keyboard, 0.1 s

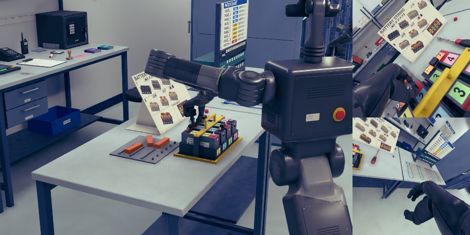R 689 440 2090, 0 100 1, -47 -1 88, 32, tips 15 24 124, 24 71 126, 6 70 125, -10 40 66, -22 39 60. L 80 674 1982, -5 100 6, 69 8 -72, 0, tips 18 -36 124, 17 -56 125, 7 -45 62, -10 -43 56, -22 -42 51. Base. Camera 792, 0 31 95, 100 0 0

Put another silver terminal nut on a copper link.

-
